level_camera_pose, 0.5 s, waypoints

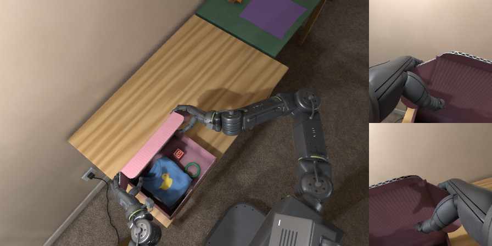R -61 878 383, -81 51 -28, -40 -13 91, 60, tips 13 3 104, 17 76 105, 3 75 105, -10 76 102, -23 77 91. L -219 879 183, 8 51 86, 98 13 -17, 59, tips 13 -3 104, 18 -75 105, 3 -76 105, -10 -76 102, -23 -78 91. Base. Camera 1116, -4 92 40, 100 4 0
R485719346419551472460487591060t500500500i500500500m500500500r500500500l500500500 L445720296508551586598513483059t500500500i500500500m500500500r500500500l500500500 B500500500

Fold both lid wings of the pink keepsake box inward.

R479720351419551472460488591060 L439720301508551586598513483060t500499500i500499500l500501500
